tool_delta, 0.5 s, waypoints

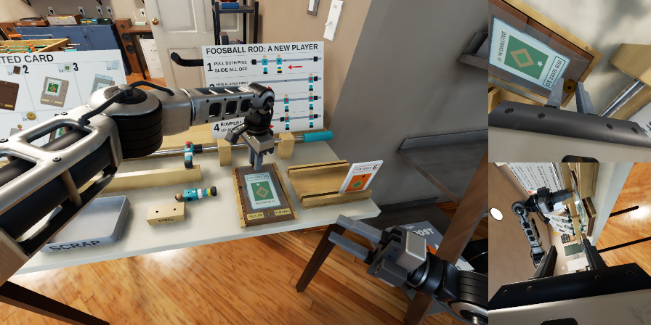R 197 377 207, -82 4 58, 1 100 -7, 50. L 34 412 450, 0 100 0, -44 0 90, 24. Base. Head 7 42. Camera 459, 0 67 74, 100 0 0

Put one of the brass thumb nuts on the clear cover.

R500500500 L500501501500500594489
